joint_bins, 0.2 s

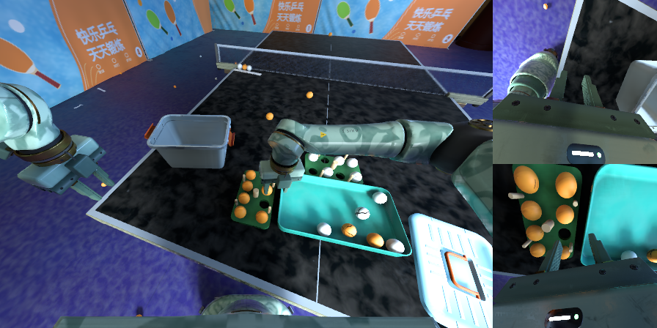R joints 93 29 -97 109 -131 98 45, 444 -92 851, 1 1 -100, 10 -99 0, 51. L joints 94 80 -79 129 131 -116 -16, 380 348 959, 0 0 -100, 97 -22 0, 30. Torso joints 269. Base. Head 0 50. Camera 172 0 1299, 64 0 -77, 0 -100 0

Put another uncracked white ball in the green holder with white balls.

125 159 126 161 120 127 143 117 128 128 128 128 128 128 128 69 128 128 128 128 128 128
